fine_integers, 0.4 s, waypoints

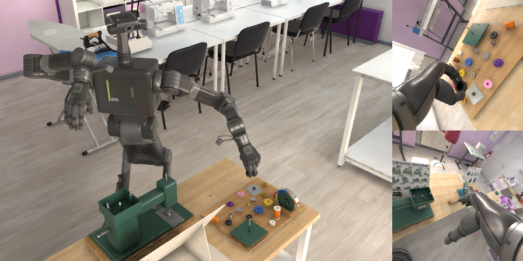R 503 9 535, 0 0 -100, 100 0 0, 96, tips 15 -12 123, 21 106 124, 4 106 125, -13 107 122, -28 104 102. L 212 622 142, -18 15 -97, -84 -54 7, 28, tips 15 -24 124, 24 -67 126, 6 -67 125, -10 -43 56, -22 -42 51. Base. Camera 1722 621 1280, -84 -14 -52, -16 99 -1
50275,917,53502,-22204,-22186,-2,9600,1498,-1205,12306,2111,10564,12424,396,10632,12533,-1253,10668,12163,-2814,10436,10223,21230,62199,14242,-26915,14854,3633,2846,1490,-2390,12434,2357,-6747,12565,638,-6726,12500,-997,-4252,5583,-2183,-4187,5055,0,0,0

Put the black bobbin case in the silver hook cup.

50304,926,53493,-22193,-22176,6,9600,1492,-1200,12307,2113,10562,12425,393,10631,12533,-1256,10666,12164,-2816,10434,10224,25283,46793,13092,-26079,15502,5219,1394,1579,-3716,12133,2256,-6018,12337,564,-6121,12308,-1050,-4207,5642,-2144,-4189,5043,-20,3,0
